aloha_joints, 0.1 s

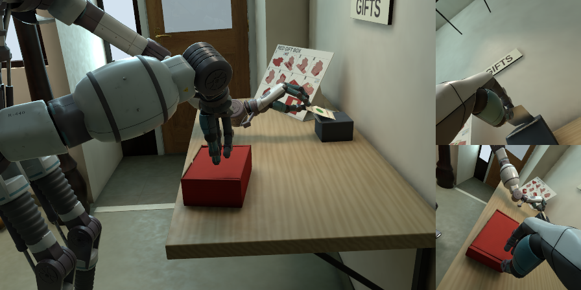R joints 52 41 -42 95 81 -79 -51, 649 -171 152, 2 -5 -100, 7 100 -5, 22, tips 22 37 154, 30 79 155, 6 80 154. L joints 50 42 -68 74 -72 -55 133, 871 345 126, 91 15 -38, -38 -5 -92, 0, tips 22 -51 152, 30 -66 154, 5 -67 154. Torso joints 550. Base. Camera 828 -1035 517, -19 91 -36, 98 18 -7
[0.873, 0.736, -1.187, 1.295, -1.254, -0.957, 2.319, 0.00, 0.022, -0.051, 0.152, 0.030, -0.066, 0.154, 0.005, -0.067, 0.154, 0.900, 0.708, -0.733, 1.662, 1.407, -1.376, -0.890, 0.19, 0.022, 0.037, 0.154, 0.030, 0.079, 0.155, 0.006, 0.080, 0.154, 0.550, 0.000, 0.000, 0.000]

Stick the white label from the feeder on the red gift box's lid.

[0.848, 0.770, -1.172, 1.374, -1.313, -1.036, 2.319, 0.00, 0.023, -0.061, 0.149, 0.030, -0.058, 0.152, 0.006, -0.063, 0.152, 0.900, 0.708, -0.734, 1.662, 1.407, -1.376, -0.890, 0.19, 0.022, 0.037, 0.154, 0.030, 0.079, 0.155, 0.006, 0.079, 0.154, 0.550, 0.000, 0.000, 0.000]
